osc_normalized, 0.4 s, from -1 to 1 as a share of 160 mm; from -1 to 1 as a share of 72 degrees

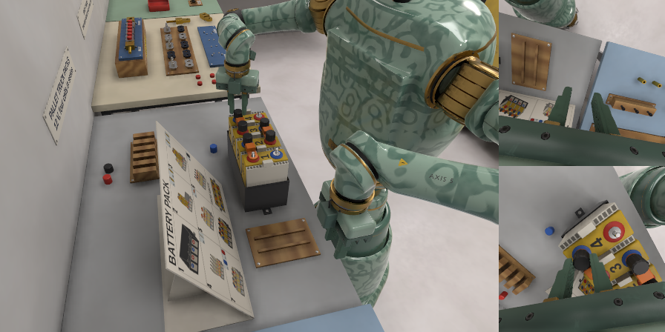R 352 -212 201, 0 0 -100, -82 57 0, 25. L 364 300 216, 0 0 -100, 17 99 0, 32. Base. Camera 675 588 772, -30 -67 -68, -91 40 1

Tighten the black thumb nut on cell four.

[0.004, 0.005, 0.001, 0.001, -0.004, 0.523, 0.27, 0.000, 0.000, 0.000, 0.000, 0.000, 0.000, 0.42, 0.000, 0.000, 0.000]
